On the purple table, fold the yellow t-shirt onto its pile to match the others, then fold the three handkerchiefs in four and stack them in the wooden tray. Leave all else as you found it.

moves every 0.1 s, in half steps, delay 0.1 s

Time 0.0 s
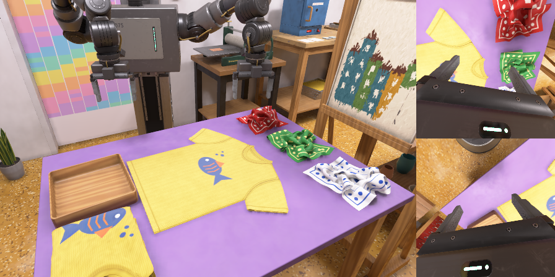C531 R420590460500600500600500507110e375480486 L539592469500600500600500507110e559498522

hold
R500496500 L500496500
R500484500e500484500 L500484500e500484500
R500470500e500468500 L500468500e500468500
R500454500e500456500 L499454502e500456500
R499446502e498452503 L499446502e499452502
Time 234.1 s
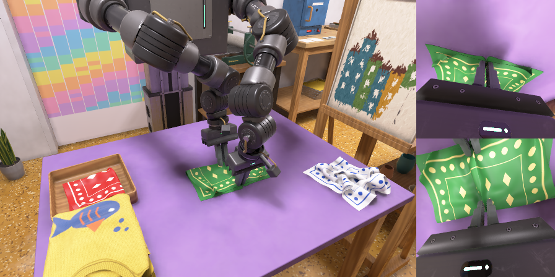C531 R512633423512597477411500455008e473531400 L523633401488597523411500454005e546532437

hold
R500506500500500500497
hold
L500506500500500500497
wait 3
R500496500502498501500 L500498500
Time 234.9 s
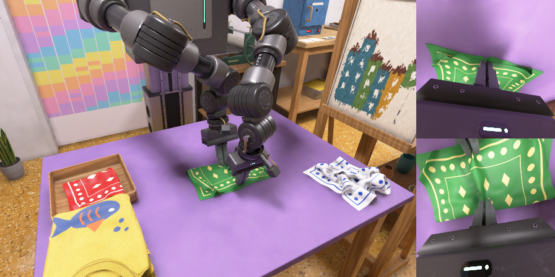C531 R512633423512596476411500455004e473531400 L524633401489597523411500455003e545532437

R500486500 L500488500501498498500
R500472500501498498500 L501474498
R500460500501496496500 L500460500502498497500
R500450500501494496500 L500448503501498496500
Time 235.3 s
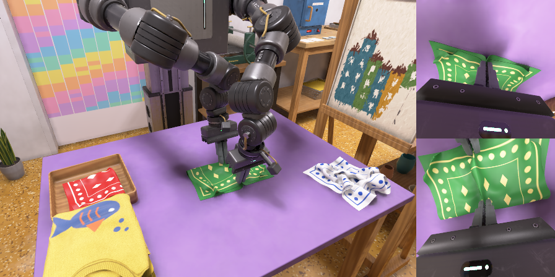C531 R512629423513597478411501454004e472529399 L524630401489597523411501454003e546530437

R498444499501494496500 L502440501501498496500
R500438500502492494500 L504438501502496494500
R502438501502490494500 L505438504503492492500
R503434502503486492500 L508434509503490492500
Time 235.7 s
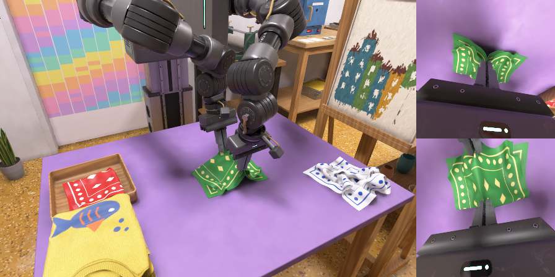C531 R512617423518596479414505449004e470520396 L524617401492597524412505452003e549522436

R504432505503484492500 L513430513506488492500
R507432508503482492500e474446485 L518432516506486492500
R509436512506480492500e474448488 L521436519505486491500e520440507
R510446513506480492500 L525448524505486491500e523444510
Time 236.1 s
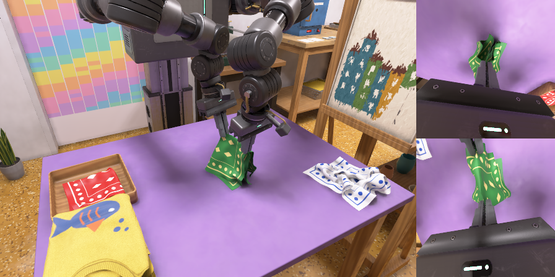C531 R513601425527595485422512438004e463507391 L528602404496597526418512444003e553508437

R510460513505480491500 L525460527506484492500e520456510
R510472513506476492500 L525472527508480493500e520466510
R512482514508472493500 L525482527508478493500
R512490517508472493500 L525488529508476493500
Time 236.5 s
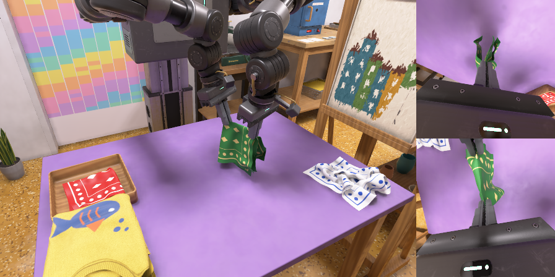C531 R515595427533594493432518428003e459504389 L532596409498596529426518435003e557501439

R515490519508472493500 L526490532508476493500e533490513
R516492525508470493500 L528490539509476495500e533480516
R518492526506470495500 L529492545509474495500
R518492529508470493500 L529492548508474493500
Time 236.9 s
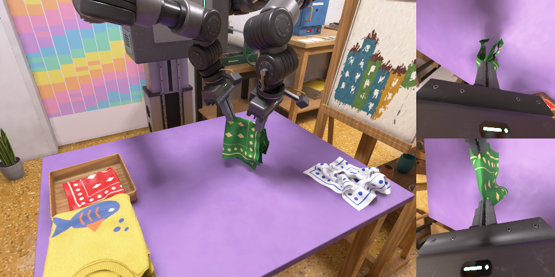C531 R518593432537593505450525417003e454506387 L538593416496594534439525425003e563499442

R520492530508470493500 L529494550508474493500
R520494533508470493500 L531494552506476495500e549484528
R522494534508470493500 L532494557508474496500e548482529
R524494538508470493500 L533494563509474495500
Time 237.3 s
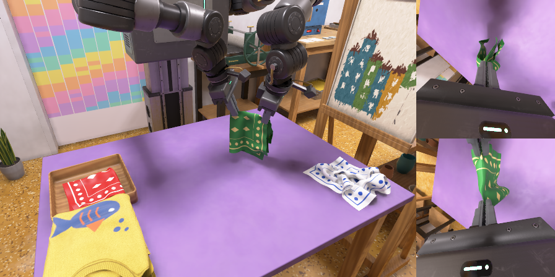C531 R522592438538591518469531410003e453509386 L544592426494593537455531416003e574497447

R524494541508470493500 L534494564509474495500
R526498542508470493500 L536496568509476495500
R526498542508470493500 L536498568508476493500
R525498539506472495500 L533498563506478495500
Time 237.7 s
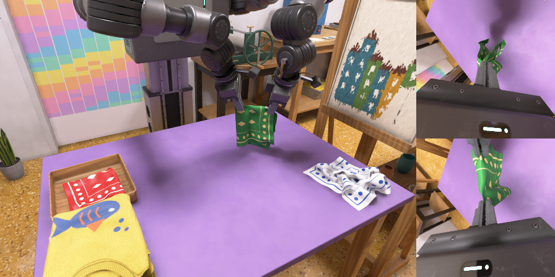C531 R527591446537588531491537407003e455512387 L551591440490591541472537412003e586496455

R522498534505478496500 L527498553505482496500
R515500527504484495500 L521498541505486496500
R511500519502488497500 L514500531504490498500
L506500515
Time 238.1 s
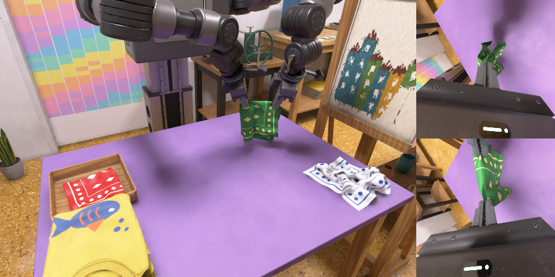C531 R532591453534585539506540408003e460515389 L556591451487589543485541410003e597497464

hold
hold
hold
hold
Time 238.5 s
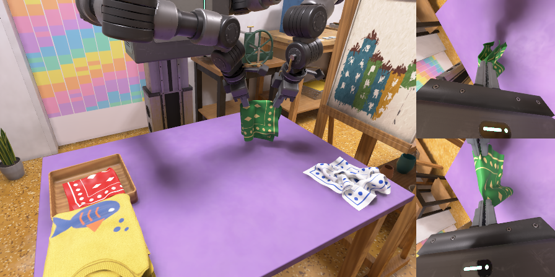C531 R532591454534585540507540409003e461515390 L557591451487589543485542410003e597497464

hold
B500500498
B500500491
B500500481
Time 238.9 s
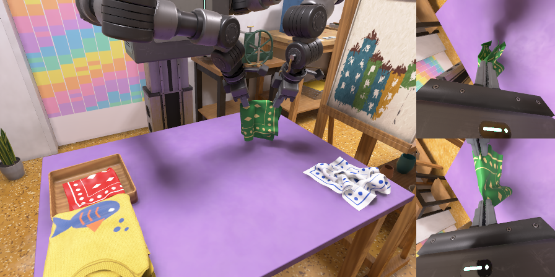C531 R532591453534585540506540409003e461515390 L557591451487589543485541410003e597497464

B500500470
B500500460
B500500451
B500500444
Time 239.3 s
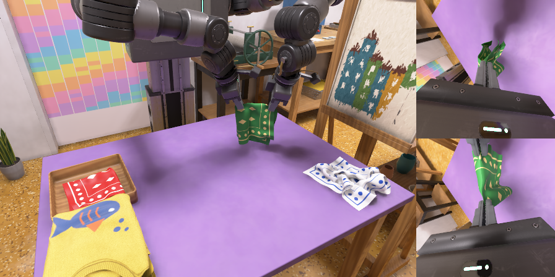C531 R525591447537585536498540408003e451515390 L550591443491589544476541412003e593497454

R497498500 L497500500 B500500437
B500500430
B500500424
L497498498 B500500421
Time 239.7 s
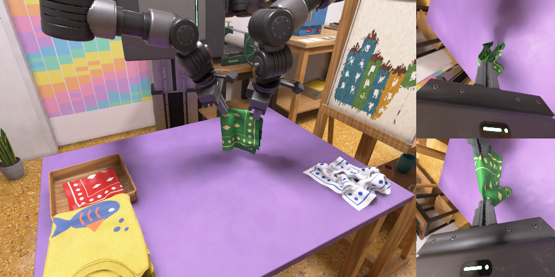C531 R511591437544585529481540410003e428514395 L535591428500589545460541418003e580497432

B500500419
B500500415
B500500415
B500500416
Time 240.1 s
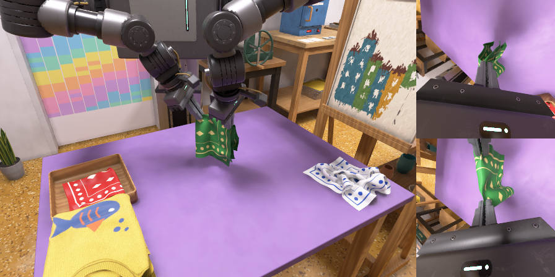C531 R488591427550585516458540419003e394514410 L508591412512589544440542432003e550497402

B500500418
B500500422
B500500427
B500500433
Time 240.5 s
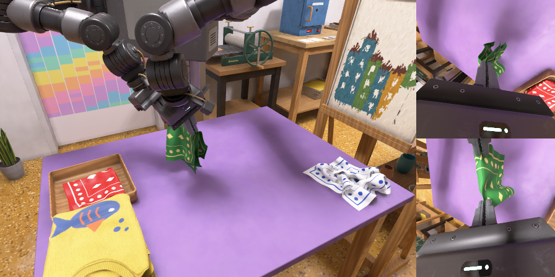C531 R470591424552585506442540429003e377515424 L486591405521589540428542445003e528497389

L502500501 B500500440
B500500447
L502500501 B500500457
L504500501 B500500466
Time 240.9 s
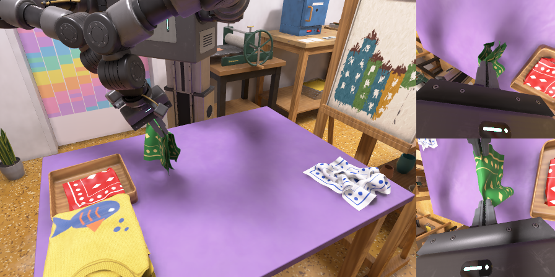C531 R454591425552585497431540439003e362515441 L467591403527589536419542458003e504497379

R503500500 B500500476
B500500485
R503500500 L503500500
hold
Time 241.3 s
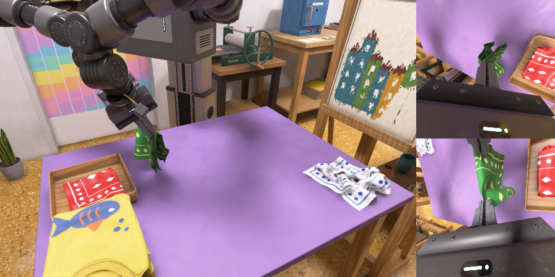C531 R449591426552585494427540444003e356515449 L461591403529589535417542463003e494497377

hold
hold
R500500500
hold
hold
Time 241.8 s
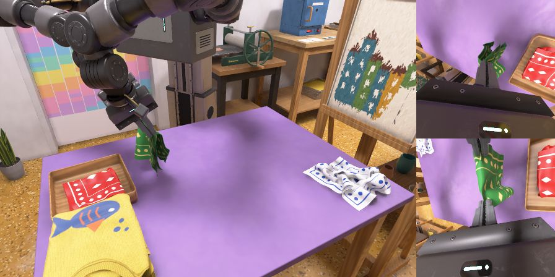C531 R449591425552585494427540444003e356515450 L461591403529589535417542463003e494497376

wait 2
R498504499 L498504499
R495512496501500498500 L495510496501500498500
R492518491 L493518492
R489524489501498496500 L491524488501500496500
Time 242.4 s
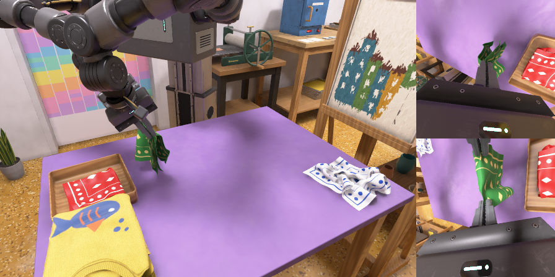C531 R449592425552585494428541444003e356516450 L460593403530589535417542463003e493498376

R486528489501498496500 L487528487501500496500
R483532487501498496500 L483532487501500496500
R478532486502498497500 L481532485501500496500
R474532485 L479532484
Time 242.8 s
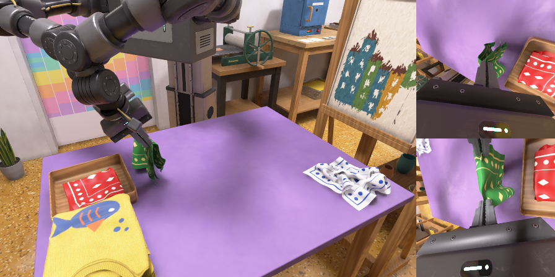C531 R445598422555584496430543443003e354520451 L457599400532588536419545463003e488502377

R472528484 L473528482
R471528482 L469526484
R469526484 L468524483499500502500
R466524482499500502500 L468524483
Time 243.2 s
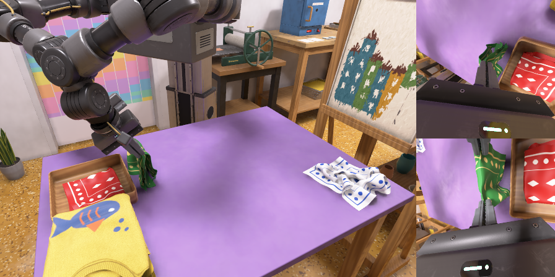C531 R440605418555583497431544443003e352525452 L452605397533587536419546463003e480507379

R465524480 L466524482
R463524482499502502500 L465524480499500502500
R465522483498502503500 L465522480498500503500
R466520482496502505500 L463522482496500505500
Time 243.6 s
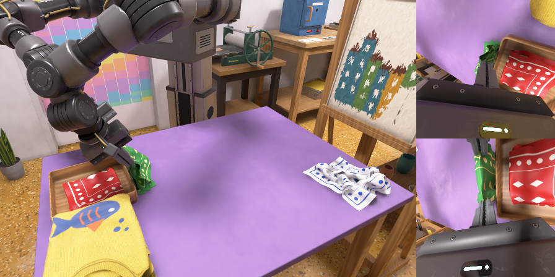C531 R432610415554584496430543443003e350527454 L445610392532588536419545463003e473511381

R466520482496502505500 L466520482495500506500
R465520480495504506500 L466520482495500506500
R465520480495504506500 L465518480495498506500
R465518480495504506500 L465518480495498506500
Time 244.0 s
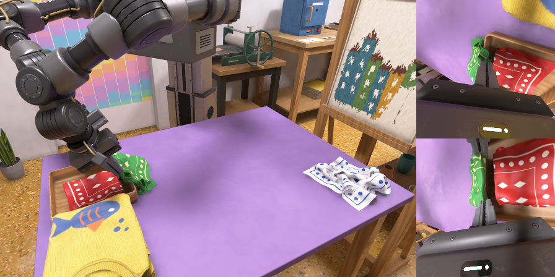C531 R425614411551586492427538443003e348528455 L438614389528590534417541462003e467515384

R465518480495504506500 L465518480494498508500
R465518480495504506500 L465518480494500508500
R465518480494504508500 L463518479494500508500
R463518482494504508500 L463518479494498508500
